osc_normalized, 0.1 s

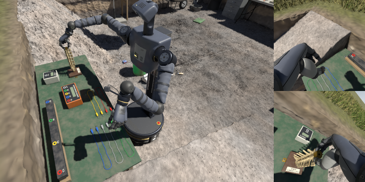R 455 -682 1056, -1 0 -100, 92 -38 -1, 18, tips 15 30 124, 23 63 125, 6 64 125, -10 40 59, -21 40 54. L 608 331 1127, 44 -26 -86, -46 -89 3, 8, tips 15 -30 124, 16 -63 125, 6 -44 74, -10 -40 66, -21 -39 60. Base. Camera 784 726 1831, -46 -51 -72, -77 64 4

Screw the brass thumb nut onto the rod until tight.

[-0.005, -0.001, 0.000, 0.000, -0.001, -0.241, 0.94, -0.006, -0.005, 0.006, 0.000, 0.000, 0.000, 0.000, 0.000, 0.000, 0.000, 0.000, 0.000, -0.001, 0.003, -0.009, 0.000, 0.000, 0.000, 0.000, 0.000, 0.000, 0.83, 0.000, 0.000, 0.000, 0.000, 0.000, 0.000, 0.000, 0.000, 0.000, 0.000, 0.000, 0.000, 0.000, 0.000, 0.000, 0.000, 0.000, 0.000]
